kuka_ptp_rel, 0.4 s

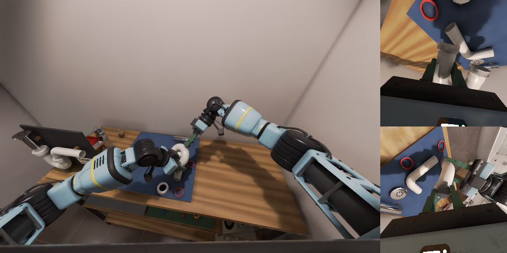R joints 83 13 -74 55 -65 85 152, 505 2 1016, -38 61 -70, -78 20 59, 31. L joints 55 32 -62 113 52 -69 9, 436 37 947, 30 -50 -81, 85 52 -1, 35. Torso joints 512. Base. Camera 106 -1 1447, 77 -1 -64, -1 -100 0

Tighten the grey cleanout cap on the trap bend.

R: PTP_REL {A1 0.21, A2 0.03, A3 -0.60, A4 -0.18, A5 0.79, A6 -0.16, A7 7.22}
R: GRIP(0.0)
L: GRIP(24.7)
